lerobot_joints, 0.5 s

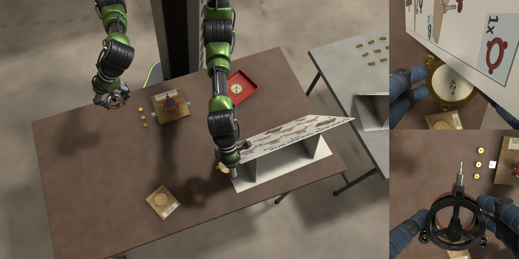R joints -30 20 95 -39 -100 -118, 560 -22 280, 0 0 -100, -71 70 0, 50, tips 0 -34 145, 12 32 147, -12 34 147. L joints 16 26 70 -17 -60 -154, 660 419 187, 0 0 -100, 78 63 0, 51, tips 0 34 145, 12 -35 147, -12 -33 146. Torso joints 828. Base. Camera 1036 419 1341, -38 -12 -92, -27 96 -1
{"right_j1.pos": -30.0, "right_j2.pos": 20.5, "right_j3.pos": 94.9, "right_j4.pos": -38.8, "right_j5.pos": -99.8, "right_j6.pos": -117.9, "right_grip.pos": 40, "right_thumb_x.pos": 0.0, "right_thumb_y.pos": -34.3, "right_thumb_z.pos": 145.4, "right_index_x.pos": 11.5, "right_index_y.pos": 32.2, "right_index_z.pos": 146.7, "right_middle_x.pos": -11.5, "right_middle_y.pos": 34.3, "right_middle_z.pos": 146.6, "left_j1.pos": 16.3, "left_j2.pos": 26.2, "left_j3.pos": 70.4, "left_j4.pos": -16.6, "left_j5.pos": -59.9, "left_j6.pos": -153.7, "left_grip.pos": 40, "left_thumb_x.pos": 0.0, "left_thumb_y.pos": 34.1, "left_thumb_z.pos": 145.0, "left_index_x.pos": 11.5, "left_index_y.pos": -35.2, "left_index_z.pos": 146.7, "left_middle_x.pos": -11.5, "left_middle_y.pos": -32.9, "left_middle_z.pos": 146.3, "t1.pos": 828.1, "forward.pos": 0.0, "left.pos": 0.0, "turn_left.pos": 0.0}

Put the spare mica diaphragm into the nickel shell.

{"right_j1.pos": -30.0, "right_j2.pos": 20.5, "right_j3.pos": 95.0, "right_j4.pos": -38.9, "right_j5.pos": -99.9, "right_j6.pos": -117.9, "right_grip.pos": 28, "right_thumb_x.pos": 0.0, "right_thumb_y.pos": -24.7, "right_thumb_z.pos": 143.6, "right_index_x.pos": 11.5, "right_index_y.pos": 25.9, "right_index_z.pos": 145.7, "right_middle_x.pos": -11.5, "right_middle_y.pos": 25.2, "right_middle_z.pos": 145.5, "left_j1.pos": 10.4, "left_j2.pos": 27.1, "left_j3.pos": 68.8, "left_j4.pos": -21.0, "left_j5.pos": -61.4, "left_j6.pos": -146.1, "left_grip.pos": 29, "left_thumb_x.pos": 0.0, "left_thumb_y.pos": 26.9, "left_thumb_z.pos": 143.6, "left_index_x.pos": 11.5, "left_index_y.pos": -27.4, "left_index_z.pos": 145.7, "left_middle_x.pos": -11.5, "left_middle_y.pos": -27.5, "left_middle_z.pos": 145.6, "t1.pos": 828.1, "forward.pos": 0.0, "left.pos": 0.0, "turn_left.pos": 0.0}
